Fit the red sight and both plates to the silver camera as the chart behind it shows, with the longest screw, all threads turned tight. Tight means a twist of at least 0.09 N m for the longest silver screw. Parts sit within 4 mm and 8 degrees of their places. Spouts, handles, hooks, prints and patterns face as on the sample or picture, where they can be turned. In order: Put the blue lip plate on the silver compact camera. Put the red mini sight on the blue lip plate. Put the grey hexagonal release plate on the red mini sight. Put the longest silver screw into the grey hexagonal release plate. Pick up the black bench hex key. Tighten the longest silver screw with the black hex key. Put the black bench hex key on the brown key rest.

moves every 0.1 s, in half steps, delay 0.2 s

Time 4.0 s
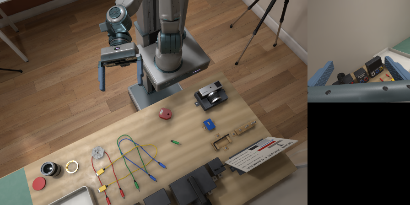C566 R470633322505516401403523498110e509612456

hold
R500496500
R500484500e500484500
R500468500e500466500
R500454500e500454500
R500446500e502454500
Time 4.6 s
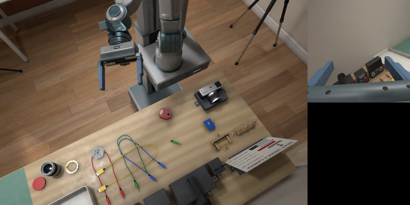C566 R470631322505516401403522498110e509611456

R500446500e502456500
R500454500e502456500
R500456500e500456500
R500456500e500456500
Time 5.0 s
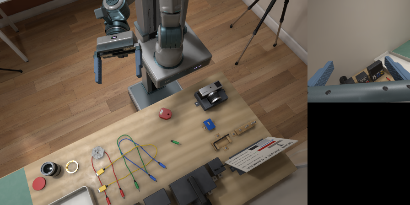C566 R470619322505516401403523498110e509600456

R500456500e500456500
R500458500e500456500
R500460500e498456500
R500470500e496456501
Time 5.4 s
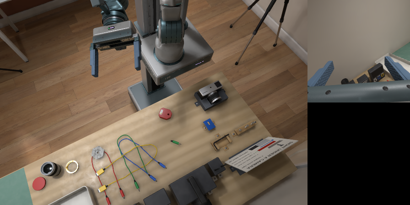C566 R470611322505516401403523498110e509593456

R500484500e496472501
hold
hold
hold
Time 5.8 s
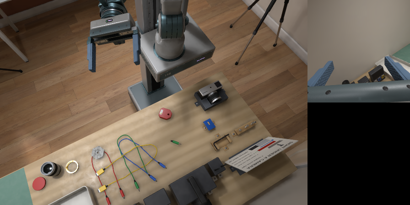C566 R470606322505516401403523498110e509584456

hold
hold
B494500500
B482500500
B466500500
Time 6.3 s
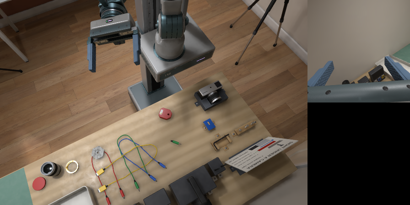C566 R470606322505516401403523498110e509585456

B452500500
B443500499
B439500499
B440500499
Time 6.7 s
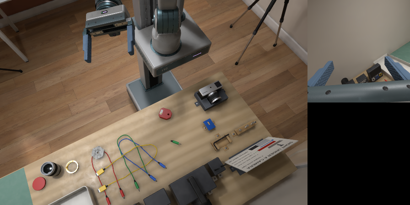C566 R465606333505516401403522498110e503585467

B445500500
B456500500
B469500500
B485500500
